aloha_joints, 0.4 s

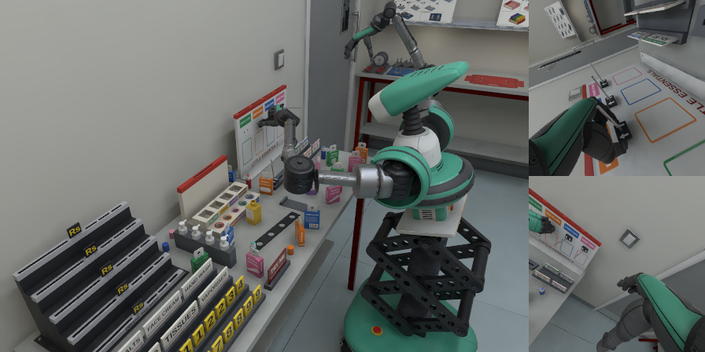R joints 163 67 -90 83 96 -110 17, 444 -399 1237, 0 0 -100, 100 0 0, 96, tips 15 -12 123, 21 106 124, 4 106 125, -13 107 122, -28 104 102. L joints 109 33 -82 94 51 -35 -35, 706 -16 1027, 94 2 -35, -1 100 3, 18, tips 15 -25 124, 14 -69 125, 7 -46 63, -10 -43 56, -22 -42 50. Torso joints 137. Base. Camera -129 1293 1675, 47 -72 -51, -85 -52 -3
[1.899, 0.574, -1.436, 1.642, 0.892, -0.616, -0.608, 0.19, 0.015, -0.025, 0.124, 0.014, -0.069, 0.125, 0.007, -0.046, 0.063, -0.010, -0.043, 0.056, -0.022, -0.042, 0.050, 2.840, 1.164, -1.564, 1.448, 1.673, -1.912, 0.302, 1.00, 0.015, -0.012, 0.123, 0.021, 0.106, 0.124, 0.004, 0.106, 0.125, -0.013, 0.107, 0.122, -0.028, 0.104, 0.102, 0.137, 0.000, 0.000, 0.000]

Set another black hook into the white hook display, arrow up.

[1.903, 0.553, -1.442, 1.599, 0.914, -0.607, -0.636, 0.02, 0.017, -0.053, 0.114, 0.019, -0.041, 0.115, 0.007, -0.045, 0.063, -0.010, -0.044, 0.055, -0.022, -0.042, 0.050, 2.839, 1.164, -1.565, 1.447, 1.672, -1.912, 0.301, 1.00, 0.015, -0.012, 0.123, 0.021, 0.106, 0.124, 0.004, 0.106, 0.125, -0.013, 0.107, 0.122, -0.028, 0.104, 0.102, 0.137, 0.000, 0.000, 0.000]
